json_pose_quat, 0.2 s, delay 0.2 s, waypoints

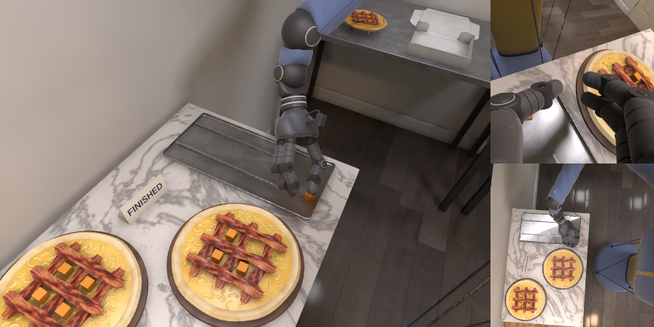R 528 -81 98, -55 53 -64, 47 83 30, 24, tips 0 -24 177, 15 23 178, -15 23 178. Base. Camera 381 441 702, 35 -60 -72, -82 -56 6
{"arm": {"position": [0.528, -0.081, 0.098], "rotation": [0.351, -0.170, -0.891, -0.233], "gripper": 0.024, "thumb": [0.000, -0.024, 0.177], "index": [0.015, 0.023, 0.178], "middle": [-0.015, 0.023, 0.178]}, "base": [0.000, 0.000, 0.000]}

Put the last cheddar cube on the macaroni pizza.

{"arm": {"position": [0.526, -0.138, 0.073], "rotation": [0.377, -0.064, -0.905, -0.186], "index": [0.015, 0.022, 0.178]}, "base": [0.000, 0.000, -0.001]}
